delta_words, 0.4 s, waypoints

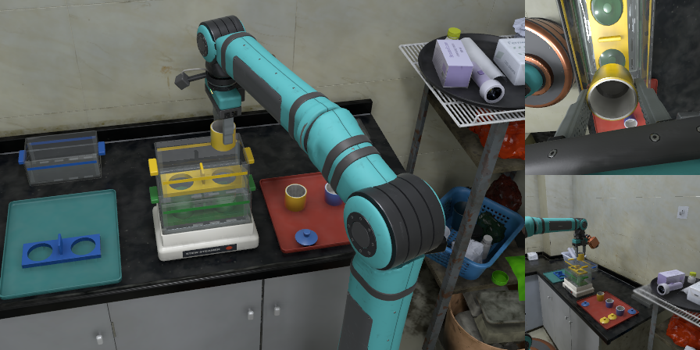R -66 852 1157, 0 100 0, -35 0 94, 55. Base. Camera 1893, 2 65 76, 100 -2 0

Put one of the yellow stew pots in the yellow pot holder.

R left 1 down 52 near 1 close 10 B500500500
